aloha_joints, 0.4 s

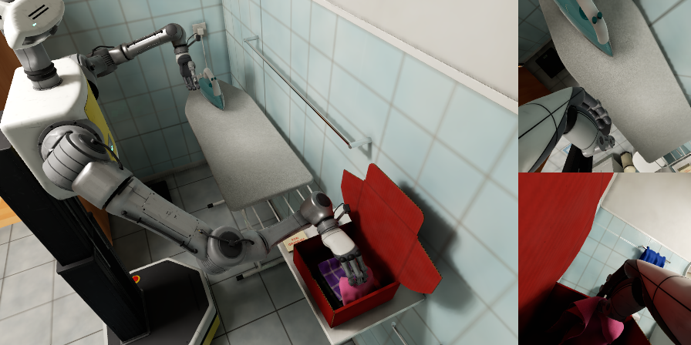R joints 37 38 -50 60 -10 -105 126, 672 -556 129, 9 -63 -77, -13 -78 61, 0, tips 18 45 133, 25 60 135, 6 59 135, -11 54 132. L joints 8 70 5 100 102 -98 107, 503 483 261, 0 -93 -38, 1 -38 93, 22, tips 15 -31 134, 25 -69 136, 7 -70 135, -11 -70 131. Torso joints 897. Base. Camera 283 -881 999, 24 67 -70, 92 -39 -6
[0.134, 1.213, 0.088, 1.750, 1.780, -1.711, 1.862, 0.21, 0.015, -0.031, 0.134, 0.025, -0.069, 0.136, 0.007, -0.070, 0.135, -0.011, -0.070, 0.131, 0.648, 0.657, -0.870, 1.044, -0.177, -1.835, 2.197, 0.00, 0.018, 0.045, 0.133, 0.025, 0.060, 0.135, 0.006, 0.059, 0.135, -0.011, 0.054, 0.132, 0.897, 0.000, 0.000, 0.000]

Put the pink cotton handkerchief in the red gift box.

[0.134, 1.213, 0.088, 1.750, 1.780, -1.710, 1.862, 0.21, 0.015, -0.032, 0.134, 0.025, -0.069, 0.136, 0.007, -0.070, 0.135, -0.011, -0.070, 0.131, 0.638, 0.644, -0.884, 1.083, -0.144, -1.848, 2.215, 0.00, 0.019, 0.055, 0.130, 0.024, 0.052, 0.132, 0.006, 0.055, 0.133, -0.011, 0.054, 0.132, 0.897, 0.000, 0.000, 0.000]
